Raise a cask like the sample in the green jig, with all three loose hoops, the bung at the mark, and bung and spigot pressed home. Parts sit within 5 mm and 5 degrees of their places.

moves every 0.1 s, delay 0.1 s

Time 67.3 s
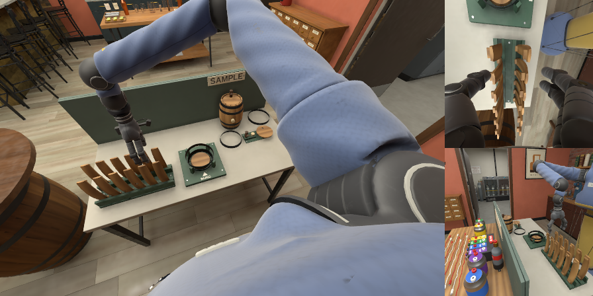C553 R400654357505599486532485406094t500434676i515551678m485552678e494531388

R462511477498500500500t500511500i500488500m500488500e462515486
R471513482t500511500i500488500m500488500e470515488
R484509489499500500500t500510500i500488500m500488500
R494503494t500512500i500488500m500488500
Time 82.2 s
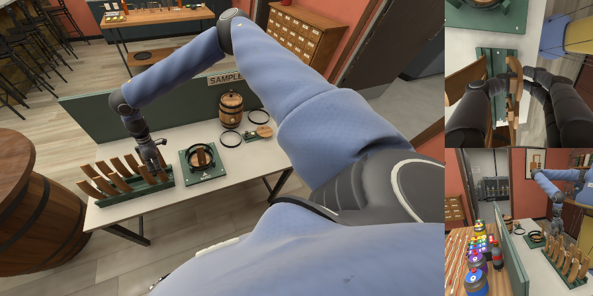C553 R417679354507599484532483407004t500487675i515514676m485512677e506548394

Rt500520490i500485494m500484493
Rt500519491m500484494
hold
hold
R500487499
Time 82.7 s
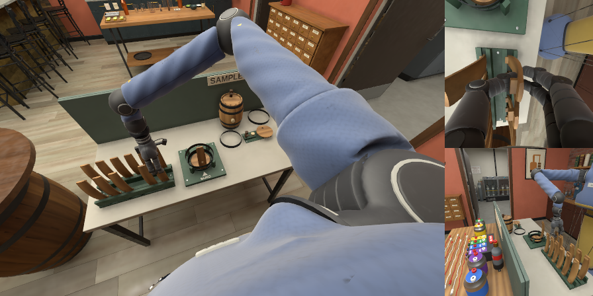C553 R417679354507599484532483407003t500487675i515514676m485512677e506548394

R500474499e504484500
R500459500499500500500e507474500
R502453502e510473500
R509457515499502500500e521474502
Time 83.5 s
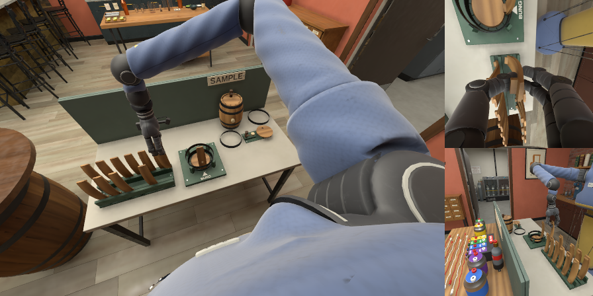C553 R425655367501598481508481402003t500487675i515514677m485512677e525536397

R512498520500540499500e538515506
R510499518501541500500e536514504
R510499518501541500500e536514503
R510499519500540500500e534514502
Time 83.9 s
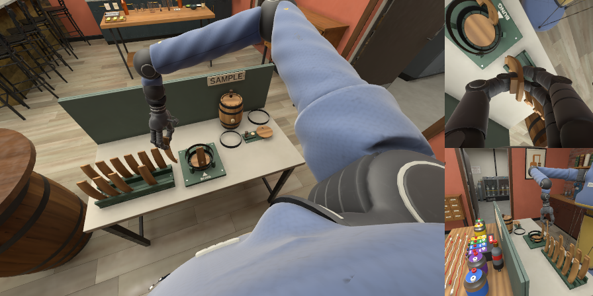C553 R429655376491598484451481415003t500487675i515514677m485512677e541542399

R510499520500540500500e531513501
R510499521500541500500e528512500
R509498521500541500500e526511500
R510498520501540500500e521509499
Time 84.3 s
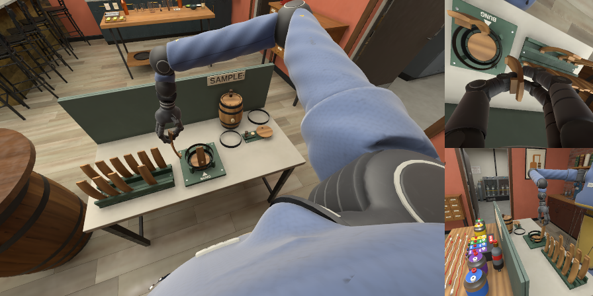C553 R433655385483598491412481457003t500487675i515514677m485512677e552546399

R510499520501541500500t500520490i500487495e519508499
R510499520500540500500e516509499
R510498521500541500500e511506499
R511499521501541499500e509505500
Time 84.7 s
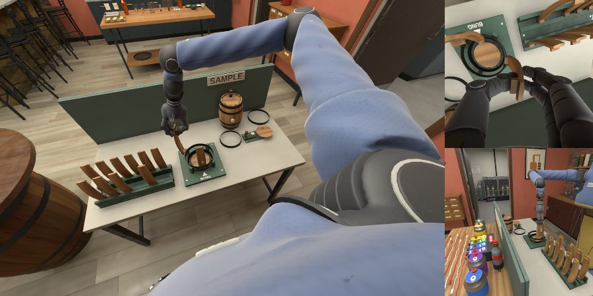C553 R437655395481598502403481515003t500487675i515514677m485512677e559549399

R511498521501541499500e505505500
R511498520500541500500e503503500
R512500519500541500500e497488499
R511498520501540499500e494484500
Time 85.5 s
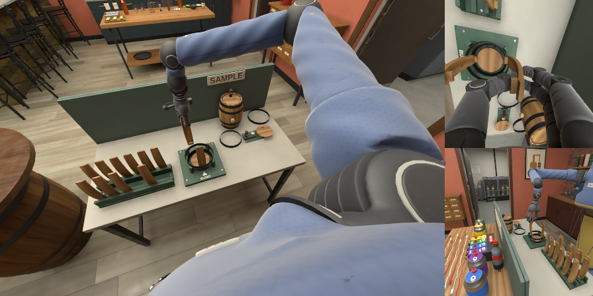C553 R447655412493598518466481592003t500487675i515514677m485512677e556541398

R501498500e497496500
Re499503501
hold
hold
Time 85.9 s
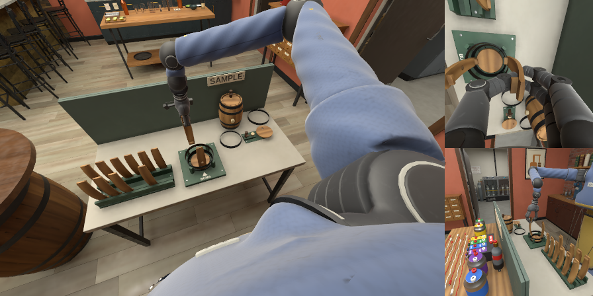C553 R447656413494598518469481593003t500487675i515514677m485512677e555541399

hold
hold
hold
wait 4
R509500497502498501500
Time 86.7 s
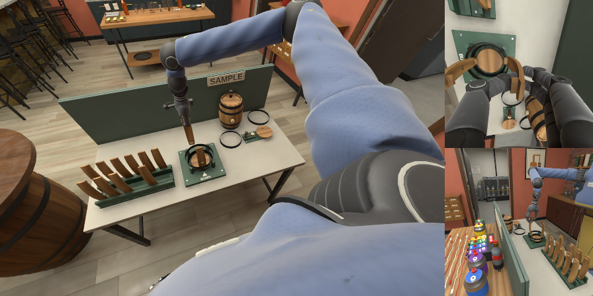C553 R447656413494598518469481593003t500487675i515514677m485512677e555541398

R517503495503497502500
R521510495503497503500
R517517495502497503500
R510524495
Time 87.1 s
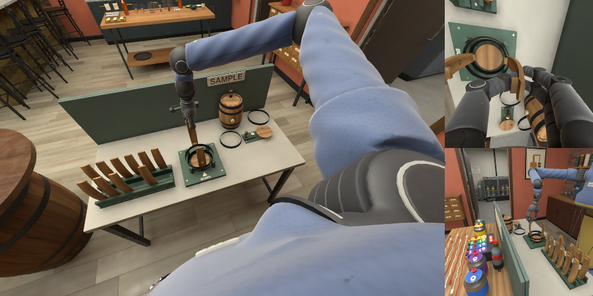C553 R454661412490597521466476591003t500487675i515514677m485512677e565545398

R503526496e500516501
R499523497e497513501
R499519497e498513501
R501516497e499512501
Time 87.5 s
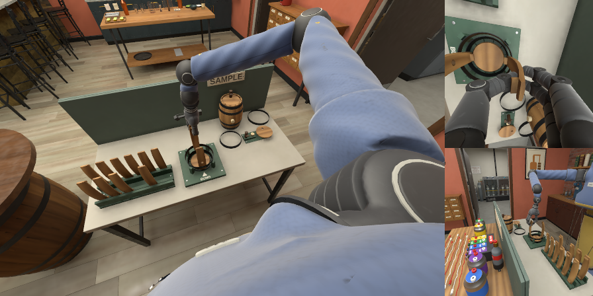C553 R455671410490597521465476591003t500487675i515514677m485512677e565550398

R501512499
R500513498
R500511498
R499506498
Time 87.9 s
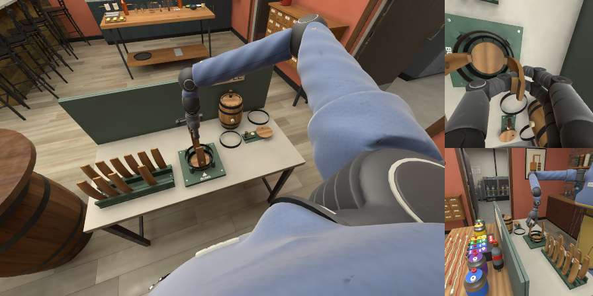C553 R455677411489597521465476591003t500487675i515514677m485512677e564554398

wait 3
Rt500510495i500494498m500491496
Rt500499500i500499500m500499500
Rt500498500i500501500m500501500
Rt500498500i500502500m500502500
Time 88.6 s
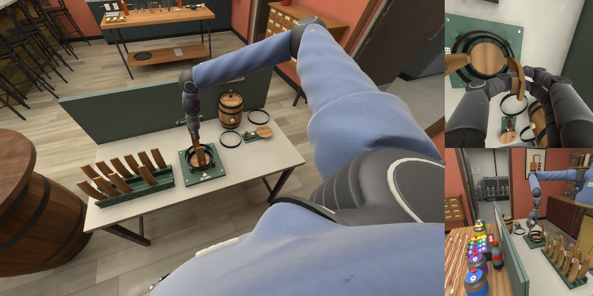C553 R455678411489597521465476591005t500486675i515515678m485513677e564554398

Ri500502500
hold
R500497497t500491500i500508500m500509500
R501494495t500488501i500510500m500511501
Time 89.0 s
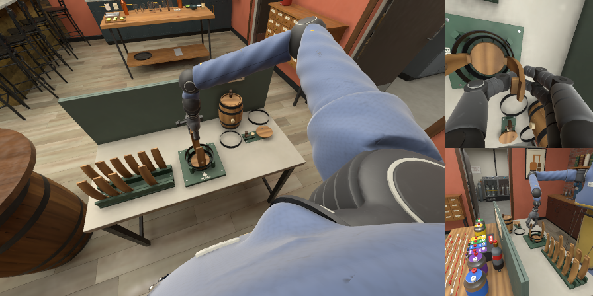C553 R455678410489597521465476591009t500485675i515517678m485515677e564554398

R502491494m500511501
R502488494t500494501
R502483493t500497501
R502474492e504487499
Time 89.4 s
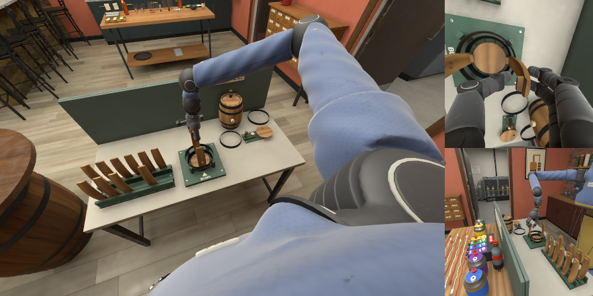C553 R456674409489597521465476591031t500473676i515526678m485526678e566552398

R500466488500497499500e502481499
R496460484500492497500e497478499
R487464479500483495500e486477500
R477475474499472492500e474482502
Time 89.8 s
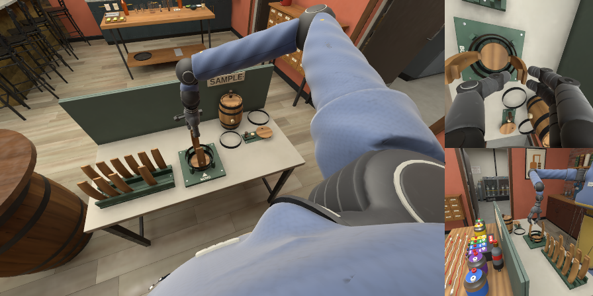C553 R455660403489597521457476587032t500472677i515527678m485526678e564542398

R471485474498465491500e467486503
R472491476498461491500e466490502
R475493478498461492500e470490501
R477493478498461493500e471491500
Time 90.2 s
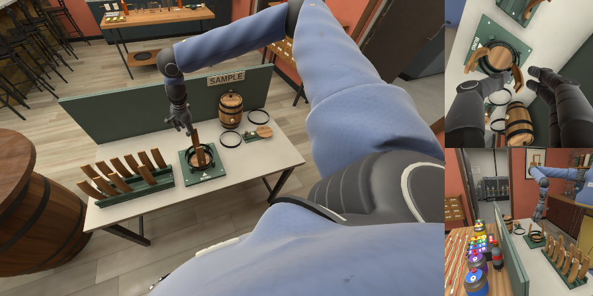C553 R445654393492599514417486554032t500472677i515527678m485526678e550536398

R477494478498462494500e470491499
R476495478497462494500e467483497
R475495478497461495500e464474494
R475495478496461496500e465477493
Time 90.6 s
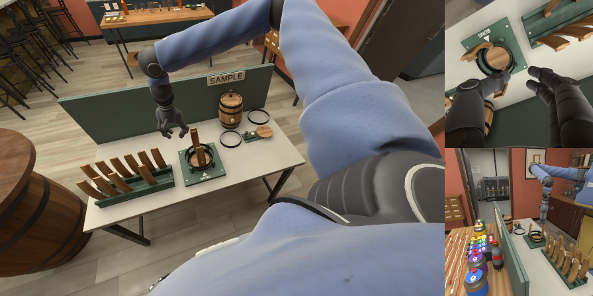C553 R435652384496600507400495501032t500472677i515527678m485527678e535528397

R476497478496461497500e468488494
R477498478496461497500e470494495
R477499478496460498500e470496495
R476500478495461499500e470497494
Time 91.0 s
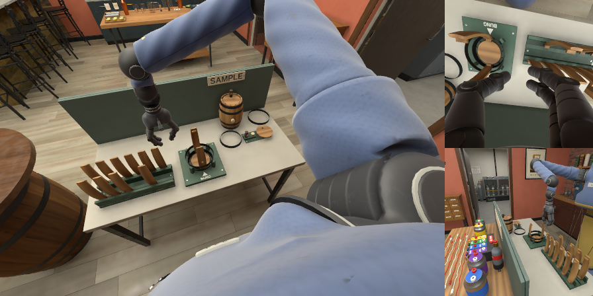C553 R425652376499600500415499447032t500472677i515527678m485527678e522522394

R476501478495461500500e473506496
R475501478495461500500
R476503479494461501500
R476504479494461502500
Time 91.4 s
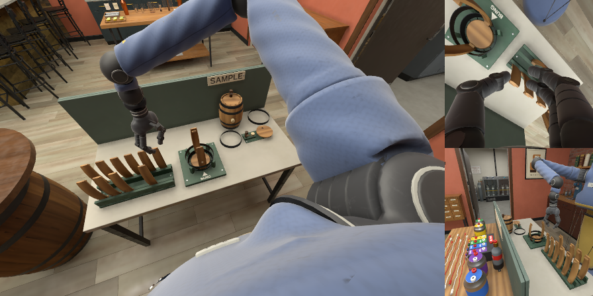C553 R415653367502600493459494409032t500472677i515527678m485527678e509523391

R477507478494462502500e469500491
R475509476494463503500e466500489
R475511477495467503500
R479511481496475503500
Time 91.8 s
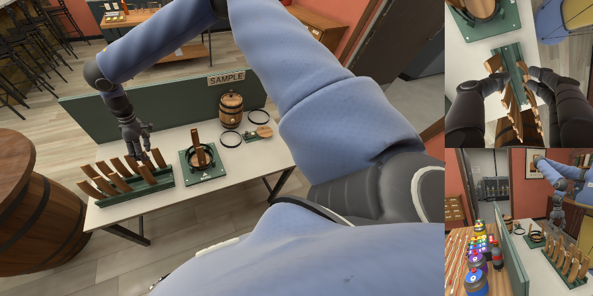C553 R405656357505599486513485402032t500472677i515527678m485527678e495523387

R486507487497484502500
R494503493
R499500497
hold
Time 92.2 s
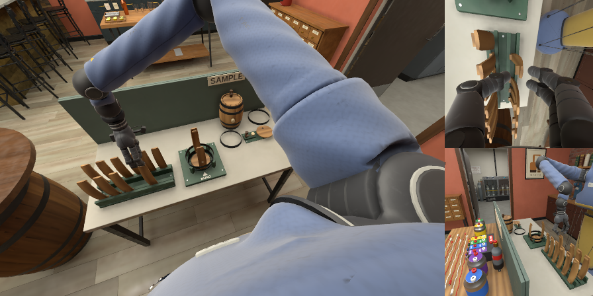C553 R400660353507598483532482407032t500472677i515527678m485527678e491524385

hold
hold
hold
hold
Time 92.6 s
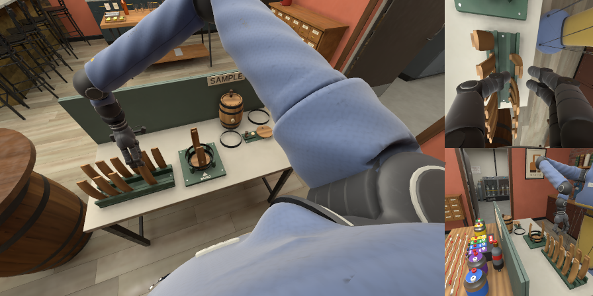C553 R400659353506598483532482407032t500472677i515527678m485527678e491524385

hold
R500499499
hold
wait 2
R500509496500499500500
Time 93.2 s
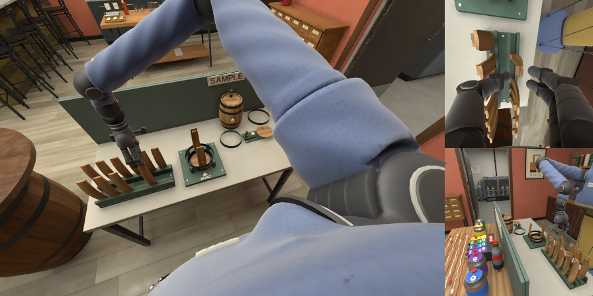C553 R400659353506598483532482407032t500472677i515527678m485527678e491524385

R500519494
R500526493
R501527494501500500500e492517500
R502527493
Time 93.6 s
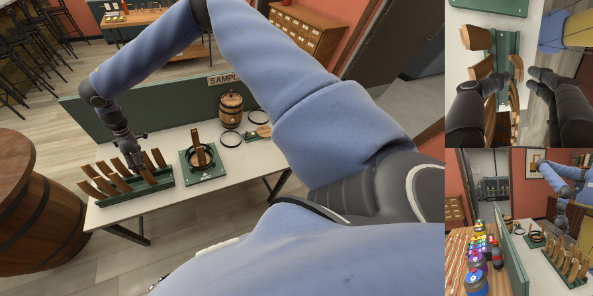C553 R401670352507598483532482407032t500472677i515527678m485527678e488531386

R502523492t500504500i500496500m500496500
R502518491t500511500i500489500m500489500
R503513492t500506498i500496499m500496499
R502506495t500502500i500498500m500498500
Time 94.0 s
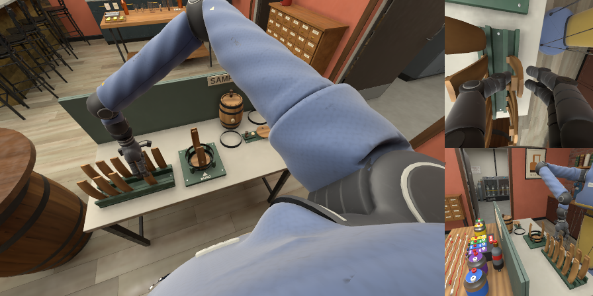C553 R402678349506598484532483407018t500479676i515520678m485520678e487537386

Rt500501500i500499500m500499500
Rt500510497i500492498m500491498
Rt500502500i500498500m500497500
Rt500503501i500496501m500496501
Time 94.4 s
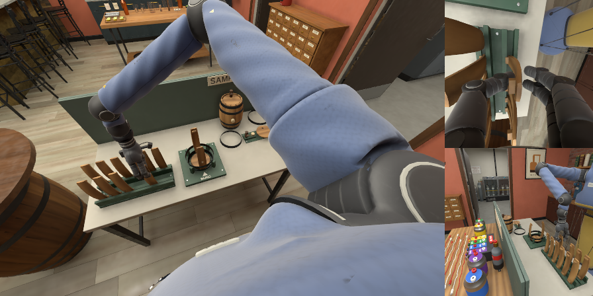C553 R402679349506599484532483407009t500485675i515516677m485516677e487537386

Rt500500502i500498501m500498501
Rt500503501i500496500m500496500
Rt500505500i500495500m500494500
Rt500502500i500495500
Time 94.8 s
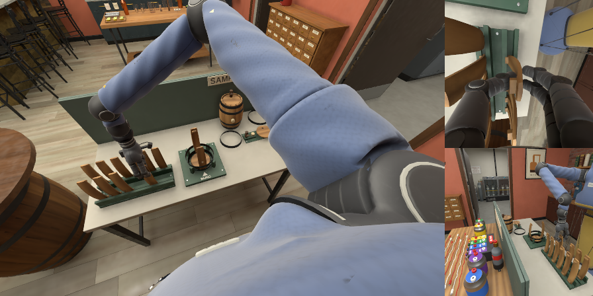C553 R402679349506599484532483407007t500485677i515515678m485514678e487537386

Rt500504498i500497499m500497499
Rt500513494i500491496m500491495
Rt500522489i500485493m500485492
Rt500523488i500483492m500483492
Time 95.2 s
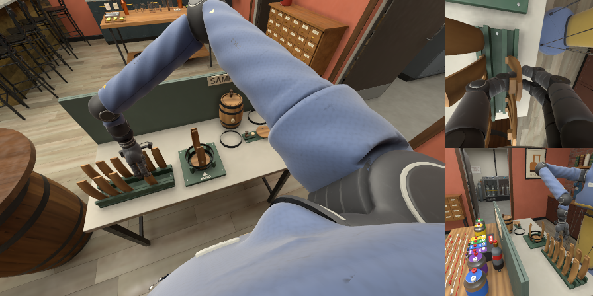C553 R402679349506599484532483407004t500486676i515513678m485512678e487537386

Rt500523488i500483492m500483492
Rt500522489
hold
hold
R499488499
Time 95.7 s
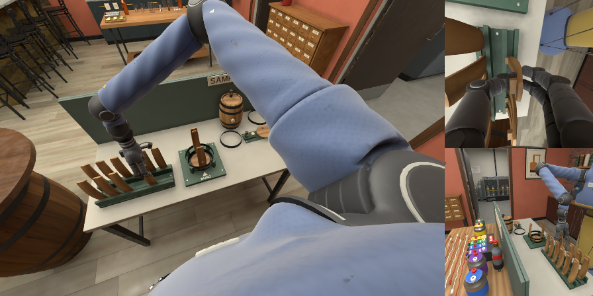C553 R402679349506599484532483407003t500487676i515513678m485512677e487537386

R500474499
R501459500
R504451501499500500500e514469500
R516457510e523471503
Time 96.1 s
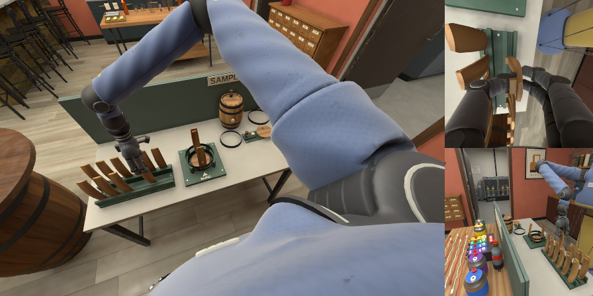C553 R403664349506599484532483407003t500487676i515513678m485512677e491527386

R531468521499499500500e536477508
R541483528499496500500e542486511
R545491531499494499500e541490510
R546498531499492499500e538492508
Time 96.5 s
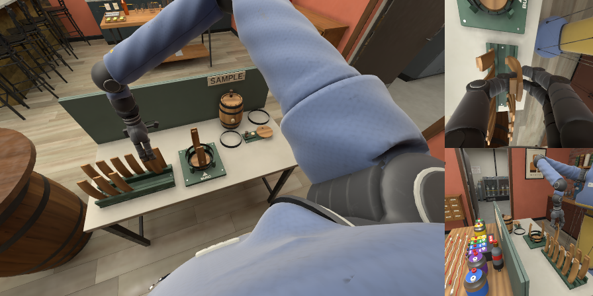C553 R418656360507598483537482409003t500487676i515513678m485512677e508519390

R545498532499491499500e538491507
R543498533500491499500e534492505
R543499535500491499500e534493504
R543499535500490500500e535496504
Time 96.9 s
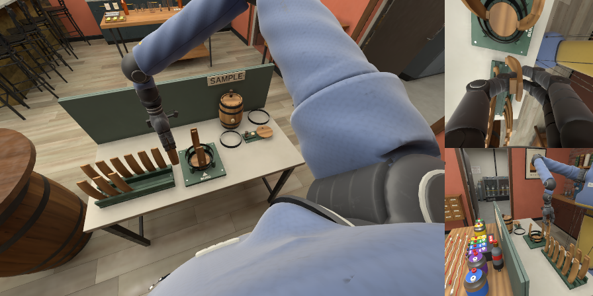C553 R437655375509598483549481415003t500487676i515513678m485512677e524515392

R544499535501490500500e540508507
R545498532501491499500e541509506
R549499529501491499500e538502502
R551498521501490499500e543505502
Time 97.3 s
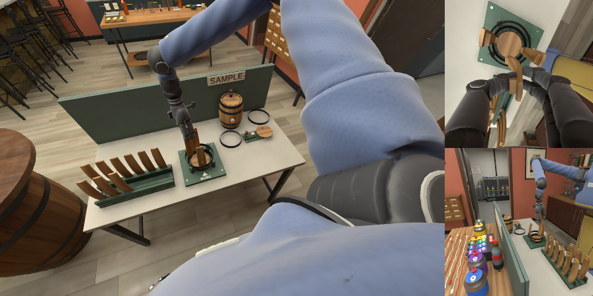C553 R457656389511598485560481422003t500487676i515513678m485512677e542516394

R552498512500490500500e550512502
R550499495500491499500e546510500
R544498480501491499500e537503497
R530497473501493499500e524497496
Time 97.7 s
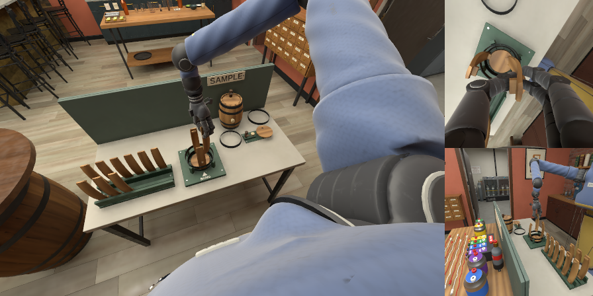C553 R478656389513598487570481431003t500487676i515513678m485512677e561519393

R518498474500495499500
R507499483
R502499494
R500499499
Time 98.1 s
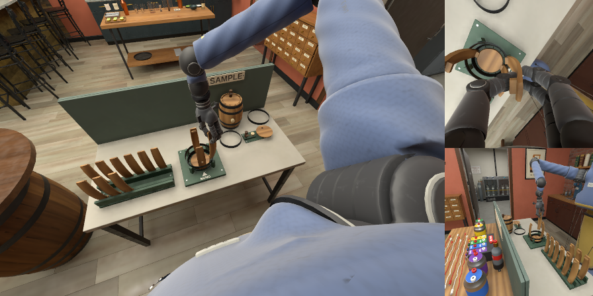C553 R483655383514598488573481435003t500487676i515513678m485512677e565518393

hold
R500498498500499500500
hold
R499498498500500500500
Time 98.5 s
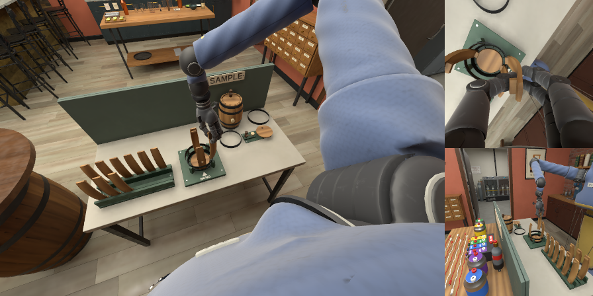C553 R483655383514598488574481435003t500487676i515513678m485512677e565518393

hold
hold
hold
R492501495500499499500
R484505492
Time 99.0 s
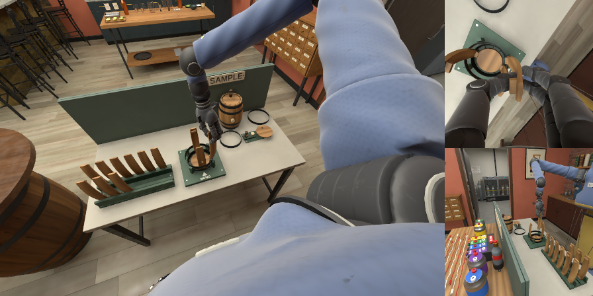C553 R483655383514598487574481435003t500487676i515513678m485512677e563518393

R481512492500499499500
R484519494501499499500
R490524497e481515505
R496525498500500500500
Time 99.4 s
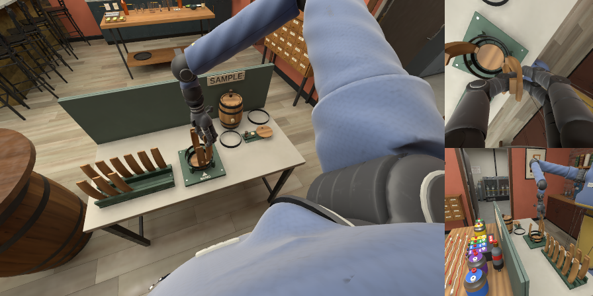C553 R476662381517598488574480436003t500487676i515513678m485512677e554523396

R499522498
R499519498
R498515499
R499513498
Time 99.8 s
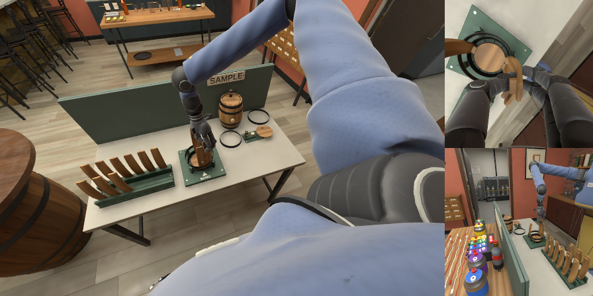C553 R475672381517598487574479436003t500487676i515513678m485512677e551528397

R499512498
R499511499e502517503
R499507499
hold
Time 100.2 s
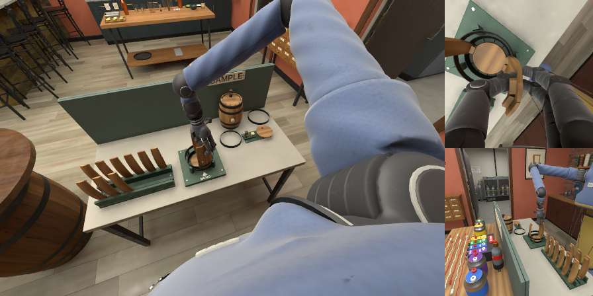C553 R475678381517598488574479436003t500487675i515513677m485512677e551533398

R500501498t500521490i500482492m500482492
hold
Rt500516493i500486494m500486494
Rt500505498i500495498m500495498
Rt500499500i500501500m500501500
Rt500498500i500502500m500502500
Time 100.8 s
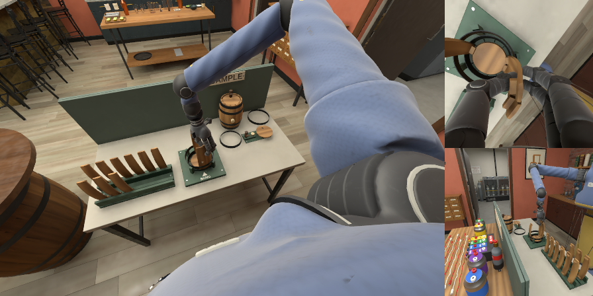C553 R475677381517598488574479436004t500487676i515514678m485513678e551534398

Rt500497500i500503500m500503500
hold
Rt500498500
Rm500501500
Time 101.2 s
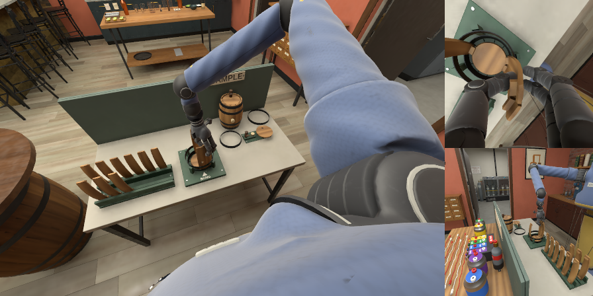C553 R475678381516598488574479436011t500483676i515517678m485516678e551534398

Rt500495500i500504500m500504500
R498496500t500489500i500510500m500510500
R497493501
R495489502m500507500
R495486502
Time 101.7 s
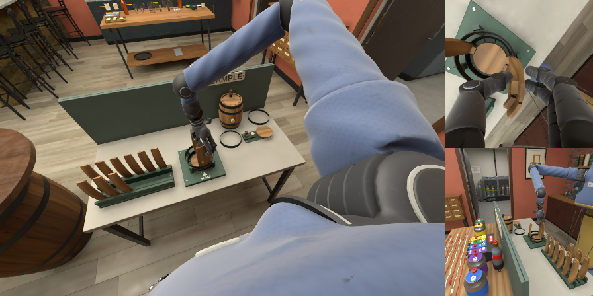C553 R474677381516598488574479436029t500473676i515525678m485525678e550533398

R494479503
R493471502
R489462500
R481459498500501500500e491477495
